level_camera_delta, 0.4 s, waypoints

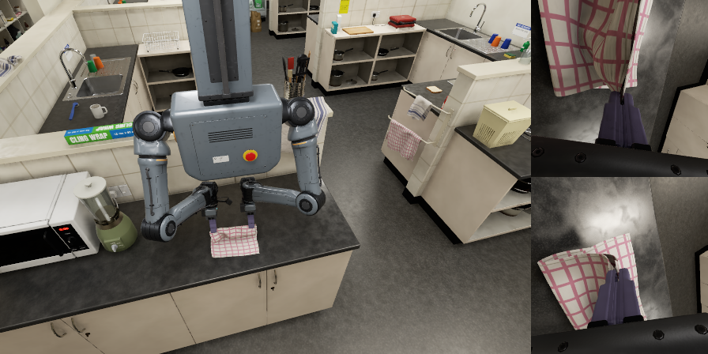R -74 1121 857, 5 89 -45, 10 -46 -88, 3. L -256 1129 837, 5 89 -45, 10 -46 -88, 3. Base. Camera 2139, 0 68 73, 100 0 0

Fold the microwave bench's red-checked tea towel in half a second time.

R500502498504500501497 L501501498505500501502 B500500500
